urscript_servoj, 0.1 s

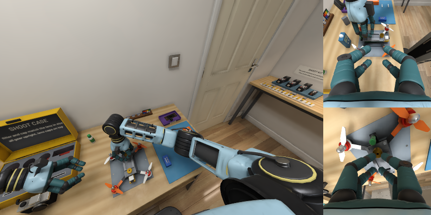R joints 49 2 -59 77 50 -103 171, 439 34 891, -13 6 -99, -38 -93 0, 10, tips 19 -10 131, 19 16 133, -19 10 131, -19 -11 131. L joints 56 81 -73 113 131 -57 9, 395 194 988, -2 -79 -62, -100 2 0, 26, tips 19 21 131, 19 -21 131, -19 -21 131, -19 21 131. Torso joints 747. Base. Camera 130 -33 1455, 67 -32 -67, -42 -91 0
servoj([0.8508, 0.0415, -1.0225, 1.3494, 0.8762, -1.8037, 2.9885]) # right
rq_move(232) # right
set_thumb([0.019, -0.010, 0.131]) # right
set_index([0.019, 0.016, 0.133]) # right
set_middle([-0.019, 0.010, 0.131]) # right
set_ring([-0.019, -0.011, 0.131]) # right
servoj([0.9765, 1.4081, -1.2792, 1.9739, 2.2866, -0.9907, 0.1621]) # left
rq_move(197) # left
set_thumb([0.019, 0.021, 0.131]) # left
set_index([0.019, -0.021, 0.131]) # left
set_middle([-0.019, -0.021, 0.131]) # left
set_ring([-0.019, 0.021, 0.131]) # left
set_torso([0.747])
set_base([0.000, 0.000, 0.0000])

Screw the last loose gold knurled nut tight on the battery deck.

servoj([0.8498, 0.0424, -1.0174, 1.3508, 0.8793, -1.8074, 2.9942]) # right
rq_move(233) # right
set_thumb([0.019, -0.010, 0.130]) # right
set_index([0.019, 0.013, 0.132]) # right
set_middle([-0.019, 0.011, 0.131]) # right
set_ring([-0.019, -0.010, 0.131]) # right
servoj([0.9761, 1.4092, -1.2795, 1.9761, 2.2861, -0.9892, 0.1620]) # left
set_middle([-0.019, -0.022, 0.131]) # left
set_ring([-0.019, 0.022, 0.131]) # left
